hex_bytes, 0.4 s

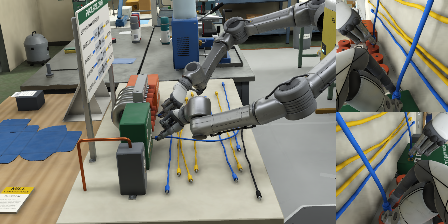R -59 673 1659, -77 64 4, -1 4 -100, 2, tips 16 37 135, 17 62 135, 8 49 67, -11 46 60. L -64 672 1438, -78 63 0, -4 -4 -100, 2, tips 16 -37 134, 19 -61 136, 7 -49 67, -11 -47 60. Base. Camera 724, -2 37 93, 100 5 0

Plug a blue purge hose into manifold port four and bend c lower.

7E27FA81D800800800FFF8168747CE8177927C78008008008008008007EC80C81B800800800FFF81A7E57F18108167F6800800800800800800800800800
